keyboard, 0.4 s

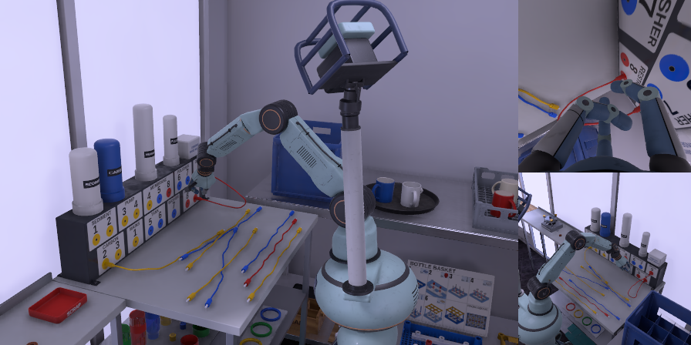R -216 773 1968, -15 82 56, -35 -57 74, 28, tips 0 28 102, 16 10 146, -17 9 146. Base. Camera 889, 1 33 94, 100 -2 0

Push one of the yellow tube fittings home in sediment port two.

> a8 f44 s81 k6 e24 j3
